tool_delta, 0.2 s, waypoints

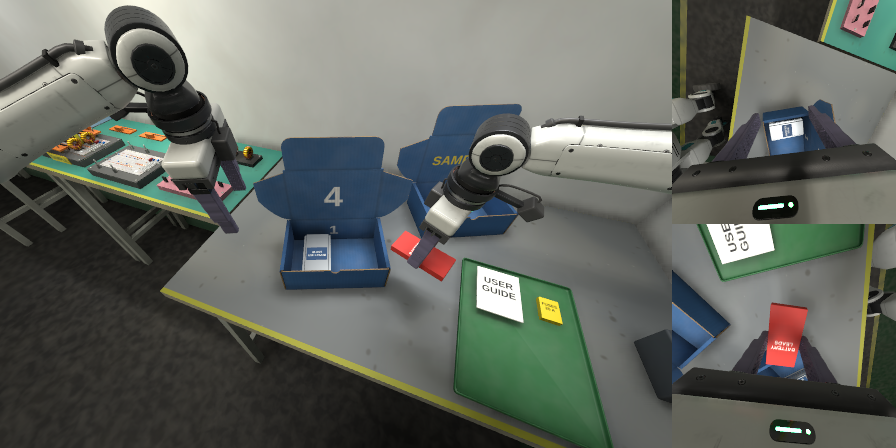R 182 419 312, -10 99 9, -67 0 -74, 58. L -193 320 347, 0 98 18, -6 -18 98, 90. Base. Head 0 47. Camera 563, 0 73 68, 100 0 0

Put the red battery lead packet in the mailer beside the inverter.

R462507505504500530496 L500500501 B500500500
